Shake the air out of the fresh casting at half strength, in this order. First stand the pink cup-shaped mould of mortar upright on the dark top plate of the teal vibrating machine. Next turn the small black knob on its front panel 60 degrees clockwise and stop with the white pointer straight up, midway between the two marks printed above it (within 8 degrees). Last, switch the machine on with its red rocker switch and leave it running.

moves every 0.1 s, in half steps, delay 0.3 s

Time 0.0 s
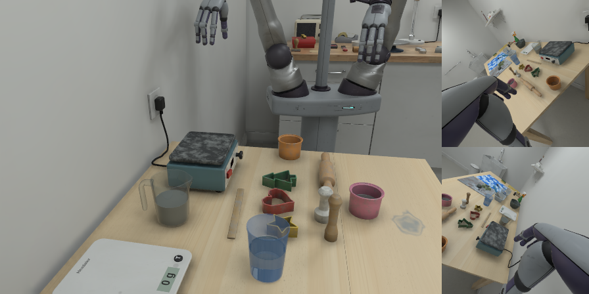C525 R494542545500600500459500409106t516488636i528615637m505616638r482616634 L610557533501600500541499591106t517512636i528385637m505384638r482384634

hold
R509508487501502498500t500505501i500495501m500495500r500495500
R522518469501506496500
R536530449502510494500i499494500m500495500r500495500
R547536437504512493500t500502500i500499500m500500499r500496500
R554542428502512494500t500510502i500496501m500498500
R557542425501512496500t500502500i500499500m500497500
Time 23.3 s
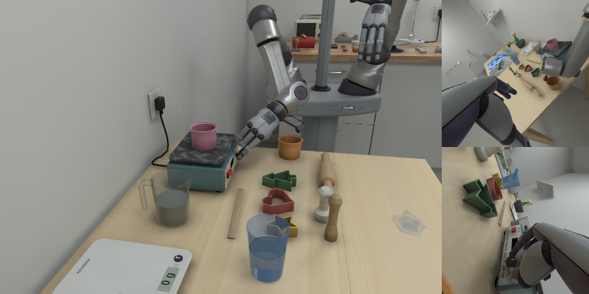C525 R510618490433574499468471410001t515532636i524567638m506532579r489528570 L610557533500600501541499591106t517512636i528385637m505384638r482384634

hold
hold
hold
hold
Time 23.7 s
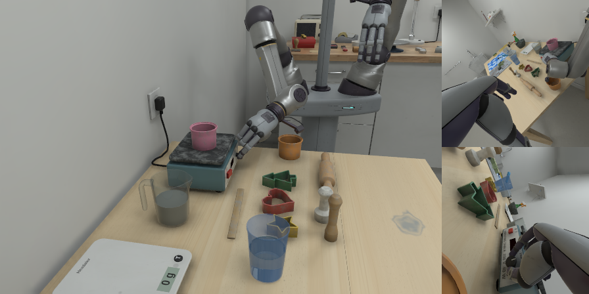C525 R510618490434574492469463413001t515532636i524567638m506532579r489528570 L610557533500600500541499591106t517512636i528385637m506384638r482384634

Rt504509498i499489496
Rt500501500i500501500
Rt500499500
Rt500498500i500501500
R500500500t501498500i500501500
Rt501497500i500502500
Rt501492500i501511499m500501508r500500507
Rt501491500i501511499m500502512r500501510
Rt501495501i501508500m500502513r500502512
Rm500503510r500502510
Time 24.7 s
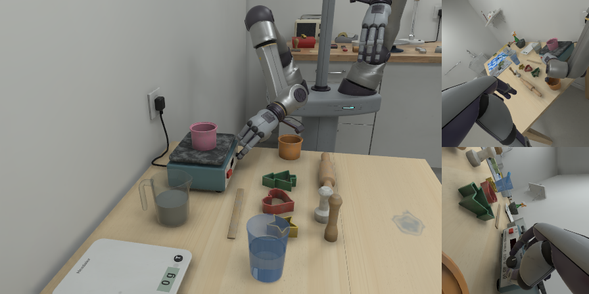C525 R510618490434575492469463412007t515528636i524571639m506532579r489528570 L610557533500600500541499591106t517512636i528385637m505384638r482384634

Rt501500500m500503507r500502508
Rt501500500m500502505
R511498496m500501503
R529494491503496503500
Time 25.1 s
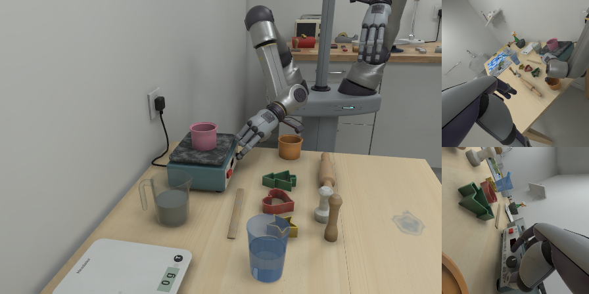C525 R510618490434575492469463412020t516521637i525581638m505535594r489530584 L610557533500600500541499591106t517512636i528385637m505384638r482384634

R535486478508498509500r500500501
R527476463516506519500
R513474451520512523500
R500478445520516520500
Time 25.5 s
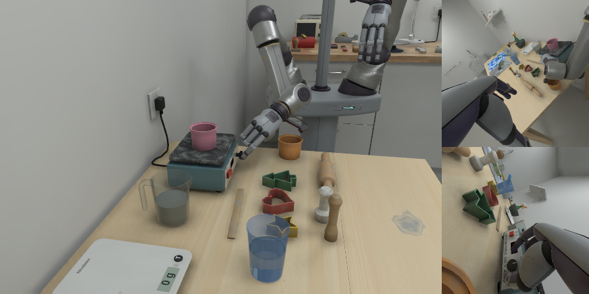C525 R514617489433574492471464411021t516521637i525581638m505536598r489531588 L610557533501600500541499591106t517512636i528385637m505384638r482384634

R495490445518518516500
R494508449519516509500
R491520458516512503500
R493524462513506501500
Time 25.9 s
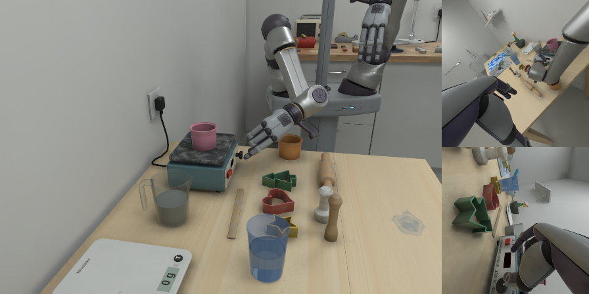C525 R516612479423563510466472410021t516521637i525581638m506536598r489530588 L610557533501600500541499591106t517512636i528385637m505384638r482384634

R493522468510504498500
R494520474505502497500
R496512483503500497500
R498504493
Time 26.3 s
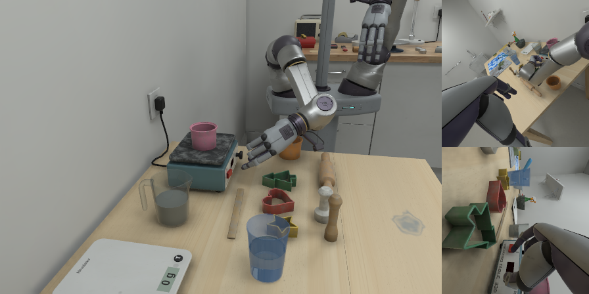C525 R515615471423560523459482410021t516521637i525581638m505536598r489530588 L610557533501600500541499591106t517512636i528385637m505384638r482384634

R500502497
hold
hold
hold
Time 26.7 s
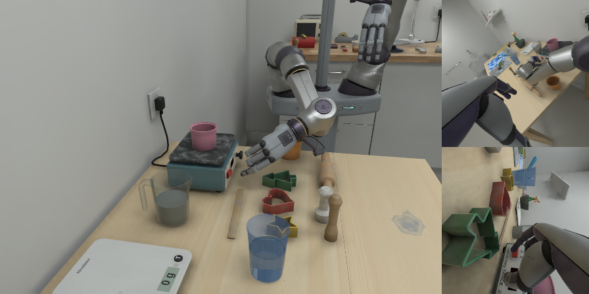C525 R514618468425561525458485410021t516521637i525581638m506536598r489530588 L610557533501600500541499591106t517512636i528385637m506384638r482384634

R489496504
R478496507
R474498509
R478500504
R482498503
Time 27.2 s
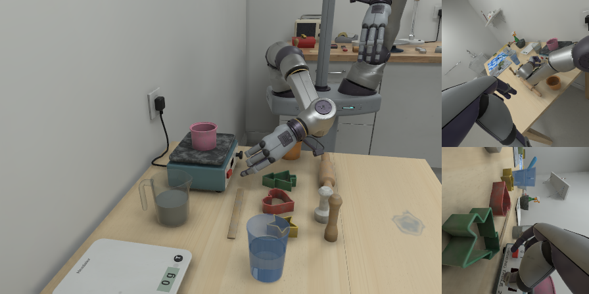C525 R513618468425561525458485410021t516521637i525581638m505536598r489530588 L610557533500600500541499591106t517512636i528385637m505384638r482384634

R486500504
R487500502
R483500504500500500500
Ri500501500
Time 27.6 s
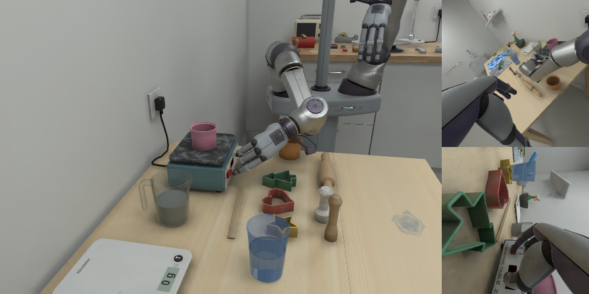C525 R508617469425561525458485410021t516521637i525581638m505536598r489530588 L610557533500600501541499591106t517512636i528385637m505384638r482384634

R490500505i500502500
R506496502502502501500 L500500500
R524488500500500503500i500503500
R545472500499498502500
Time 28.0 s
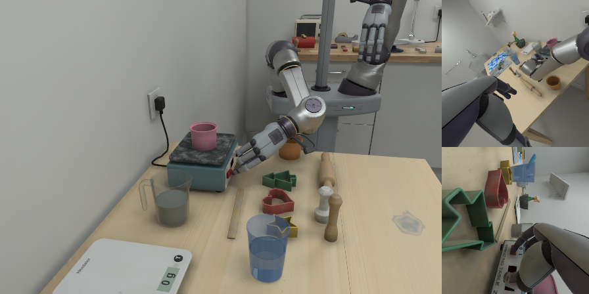C525 R508617469424561523460485409020t516521637i525579638m505536598r489530588 L610557533500600500541499591106t517512636i528385637m506384638r482384634

R558456503500498500500t500497500i500503500 L500500500
R555442510t500492500i501507500
R547436517502504501500t500487500i501511500
R541434520t500490500
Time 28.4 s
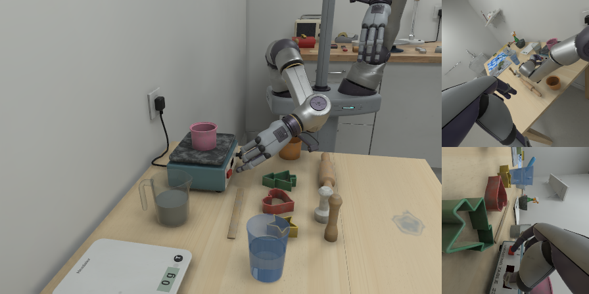C525 R512614469424560523461485409022t516521637i525582638m505536598r489530588 L610557533501600501541499591106t517512636i528385637m505384638r482384634

R535442517500504500500
R529450515
R526458512
R515474507
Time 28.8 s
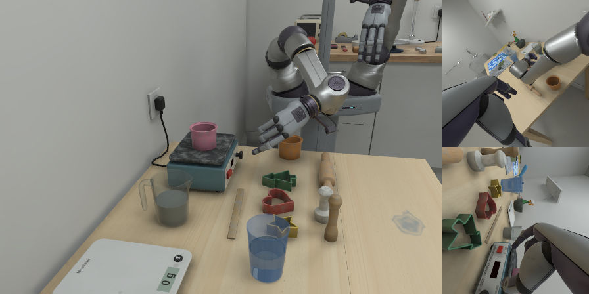C525 R523601472424560524460485410037t516510637i526592638m506536598r489530588 L610557533501600501541499591106t517512636i528385637m506384638r482384634

hold
R500500500
hold
Ri500501500
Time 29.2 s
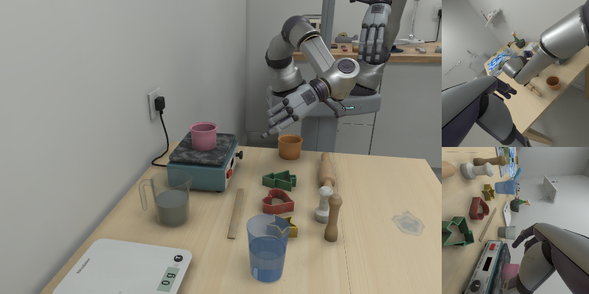C525 R528592475424560524459485410040t516508637i526593638m505536598r489530588 L610557533500600501541499591106t517512636i528385637m505384638r482384634

Rt517507501i501512499m500504508r500501502
Rt548534493i503533492m500529534r500508519
Rt560561475i505551479m500585540r496555546
Rt541579456i505548473m500614513r492600535
Rt501575449i504533475m500600480r490610501
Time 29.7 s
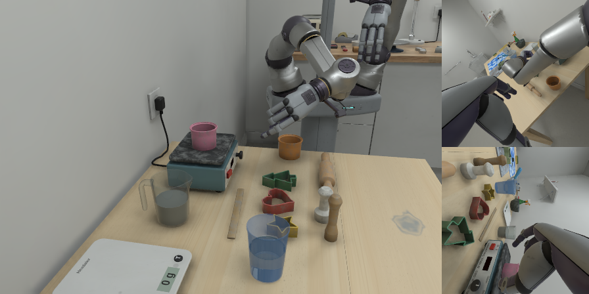C525 R528592475424560525459485410041t527512638i527601638m505538603r489531590 L610557533500600500541499591106t517512636i528385637m505384638r482384634

Rt481550466
Rt487519488i501505494m500512491r497530481
Rt495500502i499490510m500492507r499511490
Rt496484512i495457531m500457524r502485511
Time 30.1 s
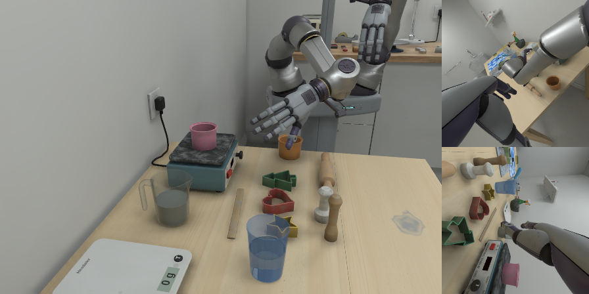C525 R528592475424560525459485410040t576601590i533656609m506658623r480638625 L610557533500600500541499591106t517512636i528385637m505384638r482384634

Rt486470514i492421534m500404511r507427521
Rt473457508i491410518m500390478r510393498
Rt465455495i494439502m500423465r508403466
Rt473466492i498473496m500466467
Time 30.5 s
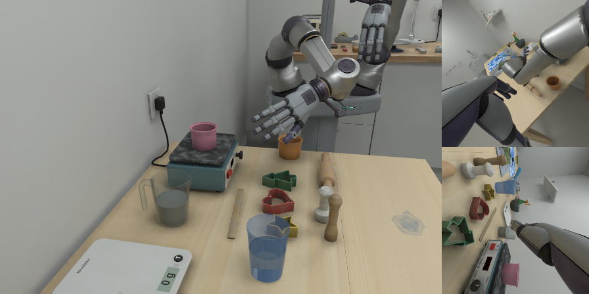C525 R528592475424560525459485410016t563602592i530632629m506637635r479645621 L610557533500600500541499591106t517512636i528385637m506384638r482384634

Rt487484494
Rt491493494i500503501m500496492r500495490
R498502499t491497495i500503501r500497492
R494512495506492500500t496497497r500498493
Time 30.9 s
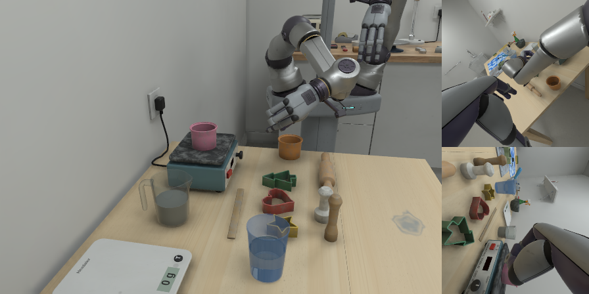C525 R528592475424560525459485410000t534554595i522547635m506539604r489535598 L610557533500600500541499591106t517512636i528385637m505384638r482384634

R489522488513484503500t497499498i500499500r500499496
R485530484517480504500
R482536481520476504500t499500499
R480536480522472506500
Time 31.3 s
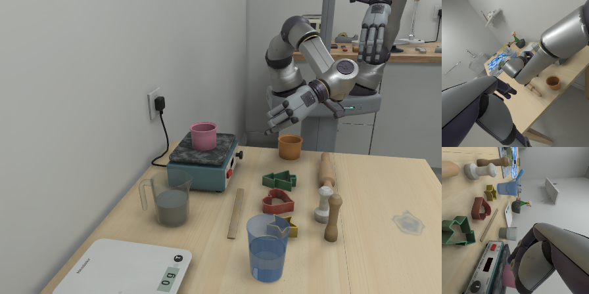C525 R528594474423559523462487408000t524549589i523553637m505537599r489531589 L610557533500600500541499591106t517512636i528385637m505384638r482384634

R480538480520472507500
R482538481519472506500
R479538482519472506500
R479536482519472506500
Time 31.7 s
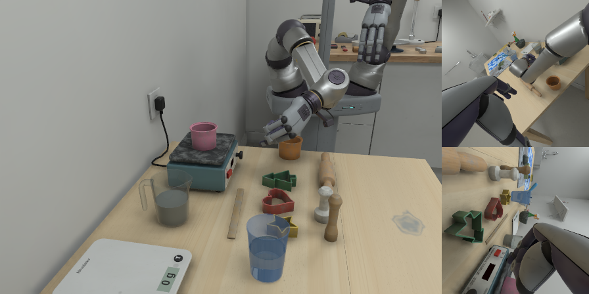C525 R523601470417552517480501402000t523548588i522552637m505537599r489531588 L610557533500600500541499591106t517512636i528385637m505384638r482384634

R480536483517472504500
R483530483516474503500
R482528484515476505500
R481526489512480505500
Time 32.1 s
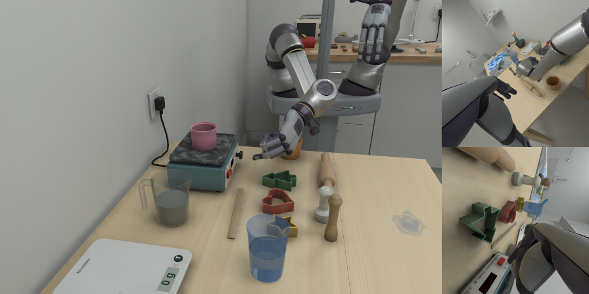C525 R519609465412546506500514401000t523548588i522552637m505537599r489531588 L610557533500600500541499591106t517512636i528385637m505384638r482384634

R474524493510484504500
R470518498509490502500
R470512501
R482506503502498501500
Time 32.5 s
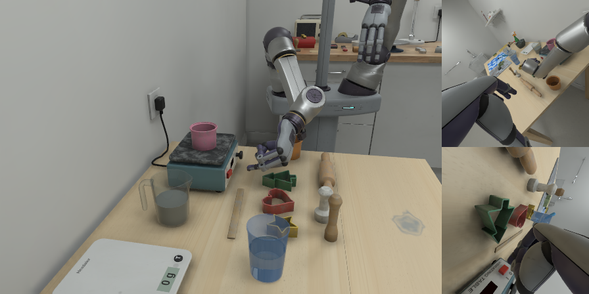C525 R515614462410543496516525404000t523548588i522552637m506537599r489531588 L610557533500600500541499591106t517512636i528385637m505384638r482384634

hold
hold
hold
hold
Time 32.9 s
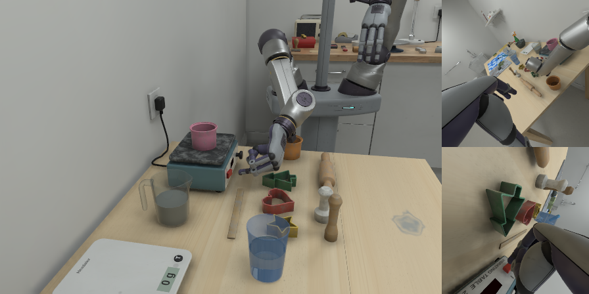C525 R510617462409542494519528406000t523548588i522552637m506537599r489531588 L610557533500600500541499591106t517512636i528385637m505384638r482384634

R490500499
R480500499501502498500
R477500502
R483500504
R483500504
R486500504
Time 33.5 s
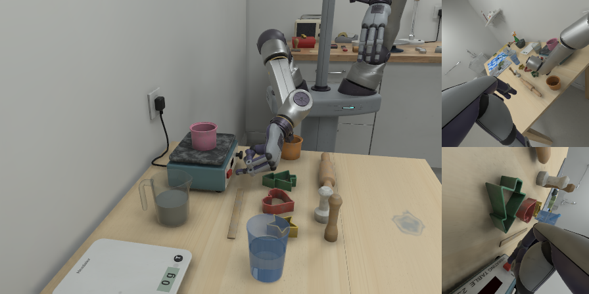C525 R507617461409542495518529406000t523548588i522552637m505537599r489531588 L610557533500600500541499591106t517512636i528385637m506384638r482384634

R487500502
R485500503
L500500500
hold
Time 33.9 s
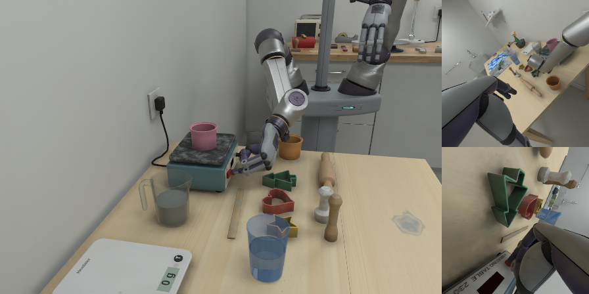C525 R505617462410542495519529406000t523548588i522552637m506537599r489531588 L610557533500600500541499591106t517512636i528385637m506384638r482384634

hold
R483502504 L500500500
R480502504
R479502506i500499500
R476502506
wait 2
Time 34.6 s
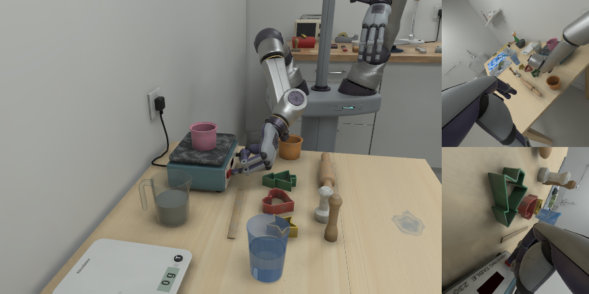C525 R505617462410543494519528406000t523548588i522552637m505537599r489531588 L610557533500600500541499591106t517512636i528385637m506384638r482384634

R475502507
R474502509
R472502510
R472502510
Ri500497499
Ri500496498
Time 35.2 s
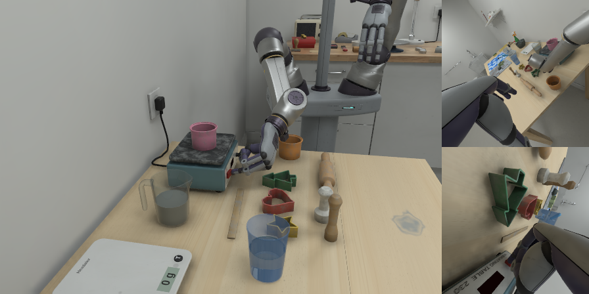C525 R505617462410543494520528406000t523548588i523553637m506537599r489531588 L611557533500600500541499591106t517512636i528385637m505384638r482384634

Ri500495498
hold
R471504509500502503500i499491496
R471504509500492503500i499490496
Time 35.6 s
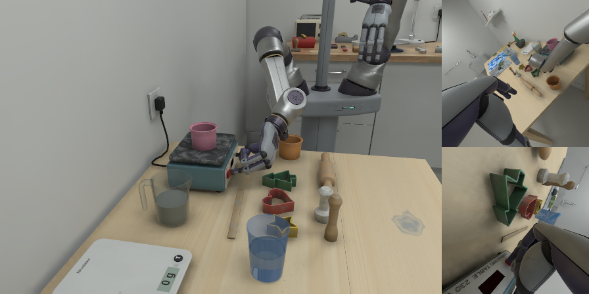C525 R505616463410543494520528406000t523548588i523555638m505537599r489531588 L611557533500600500541499591106t517512636i528385637m506384638r482384634

R471504512500482503500
R471502512502478501500
R471502512500478500500i499489496
R472502510499478502500
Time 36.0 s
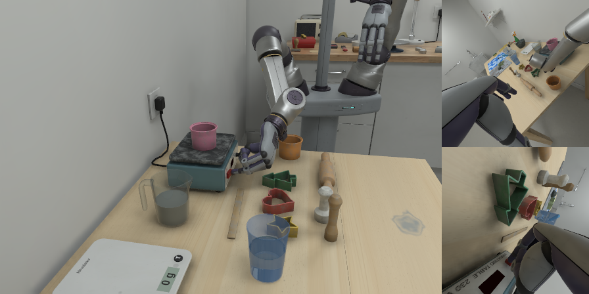C525 R505617463410543490524528407000t523548588i523554638m505537599r489531588 L611557533500600501541499591106t517512636i528385637m506384638r482384634

R472502510500478503500i499493497
R475502507502488501500i499492497
hold
hold
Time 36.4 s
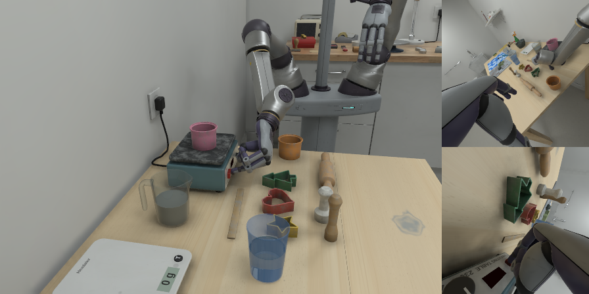C525 R504617464414543472542528413000t523548588i523553638m505537599r489531588 L610557533500600501541499591106t517512636i528385637m506384638r482384634

hold
Ri499491497
hold
Ri499491496
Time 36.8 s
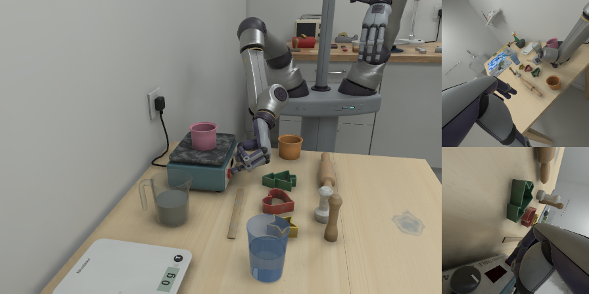C525 R504617464416543467548528417000t523548588i523553638m506537599r489531588 L611557533500600501541499591106t517512636i528385637m506384638r482384634

Ri499490496
hold
hold
Ri499489496
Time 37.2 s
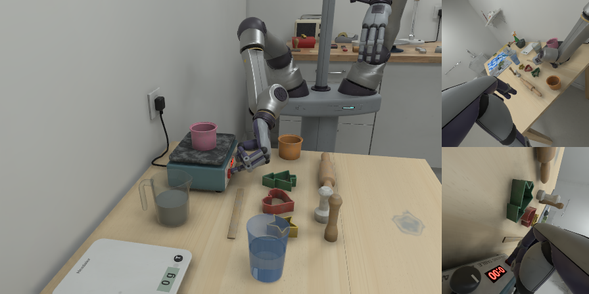C525 R504617464416543467548528417000t523548588i523553638m505537599r489531588 L611557533500600500541499591106t517512636i528385637m506384638r482384634

hold
hold
R478502504499502502500i499489495
hold
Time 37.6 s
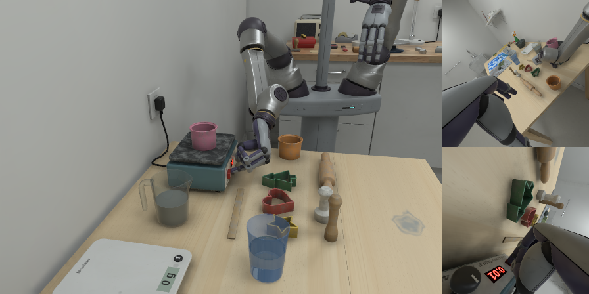C525 R504617464416543467548528417000t523548588i523553637m505537599r489531588 L611557533500600500541499591106t517512636i528385637m506384638r482384634

hold
Ri499488495
Ri499489496
hold
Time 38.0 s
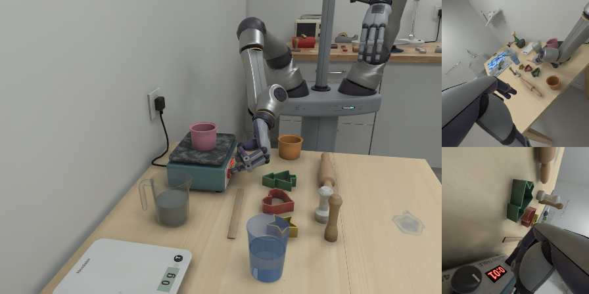C525 R504617464416543466548528417000t523548588i523553638m506537599r489531588 L611557533500600500541499591106t517512636i528385637m506384638r482384634

Ri499487495
hold
hold
hold
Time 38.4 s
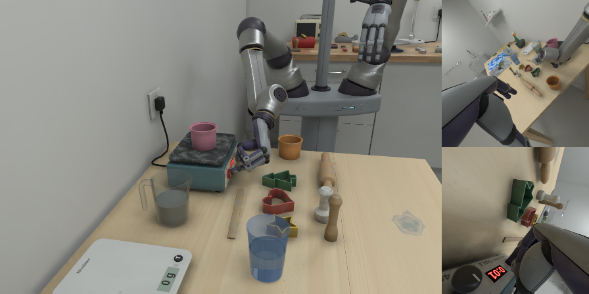C525 R504617464416543466548528417000t523548588i523553637m506537599r489531588 L610557533500600500541499591106t517512636i528385637m505384638r482384634

Ri499487495
hold
hold
hold
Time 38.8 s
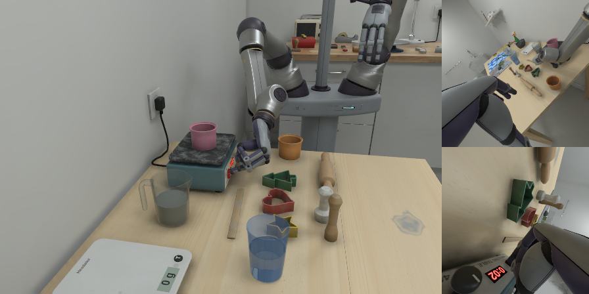C525 R504617464416543466548528417000t523548588i522552637m505537599r489531588 L610557533500600501541499591106t517512636i528385637m506384638r482384634

hold
hold
hold
hold
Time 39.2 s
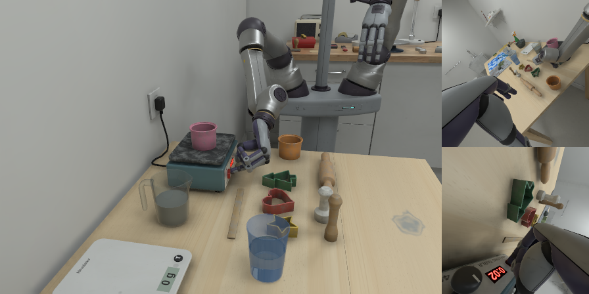C525 R504617464416543466548528417000t523548588i522552637m505537599r489531588 L610557533500600501541499591106t517512636i528385637m506384638r482384634

hold
Ri499487494
hold
hold
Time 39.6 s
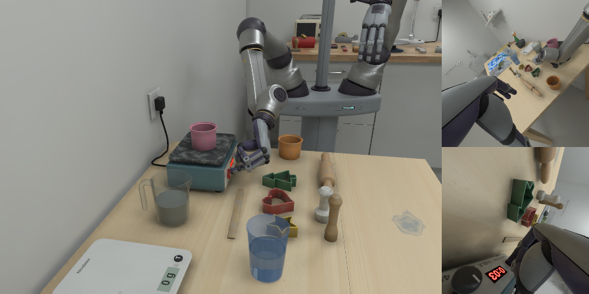C525 R504617464416543466548528417000t523548588i522552637m506537599r489531588 L610557533500600501541499591106t517512636i528385637m506384638r482384634

hold
hold
hold
Ri499486494
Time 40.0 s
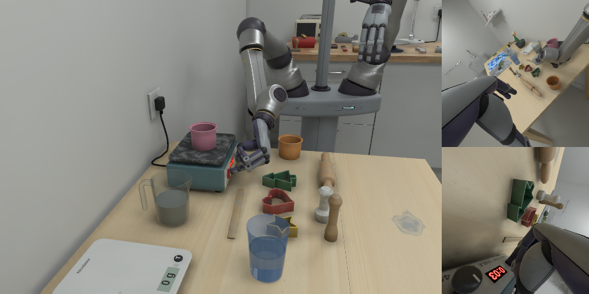C525 R504617464416543466548528417000t523548588i522552637m506537599r489531588 L610557533500600500541499591106t517512636i528385637m506384638r482384634

hold
hold
hold
hold
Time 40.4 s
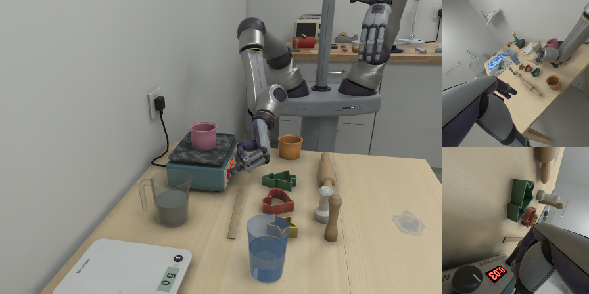C525 R504617464416543466548528417000t523548588i522553637m506537599r489531588 L610557533500600500541499591106t517512636i528385637m505384638r482384634

hold
hold
hold
hold
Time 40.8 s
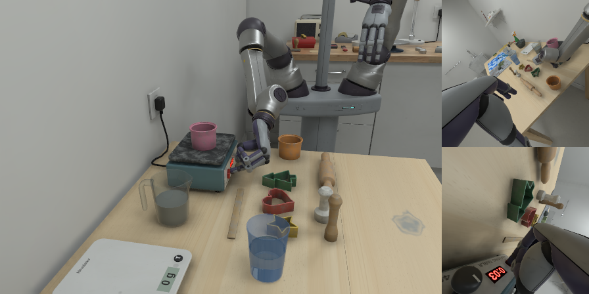C525 R504617464416543466548528417000t523548588i522552637m505537599r489531588 L610557533500600501541499591106t517512636i528385637m505384638r482384634

hold
hold
hold
hold
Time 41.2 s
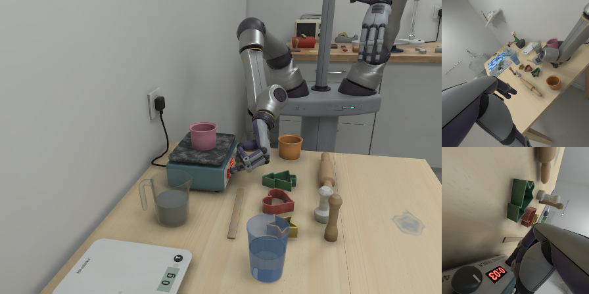C525 R504617464416543466548528417000t523548588i522552637m505537599r489531588 L610557533500600501541499591106t517512636i528385637m505384638r482384634

hold
hold
hold
hold
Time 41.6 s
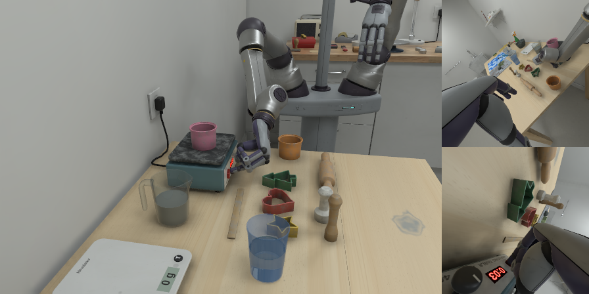C525 R504617464416543466548528417000t523548588i522551637m506537599r489531588 L610557533500600501541499591106t517512636i528385637m505384638r482384634

hold
hold
hold
Ri499488495
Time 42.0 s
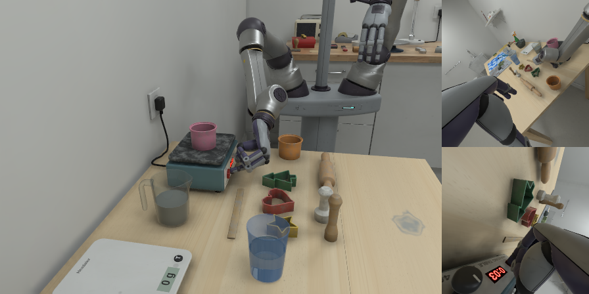C525 R504617464416543466548528417000t523548588i522551637m506537599r489531588 L610557533500600501541499591106t517512636i528385637m505384638r482384634

hold
hold
hold
hold
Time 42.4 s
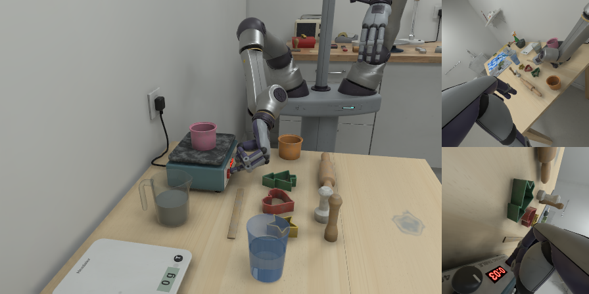C525 R504617464416543466548528417000t523548588i522551637m506537599r489531588 L610557533500600501541499591106t517512636i528385637m505384638r482384634

hold
hold
hold
hold
